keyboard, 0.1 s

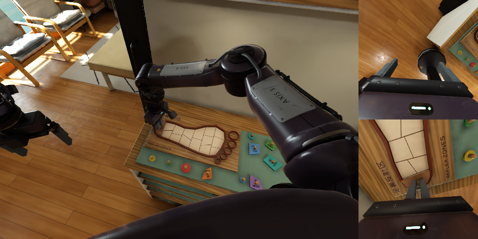R -93 628 415, 0 100 0, -50 0 -87, 11. L -383 424 208, 0 100 0, 96 0 29, 110. Base. Camera 679, 0 81 58, 100 0 0

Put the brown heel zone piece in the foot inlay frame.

R> f2 x11
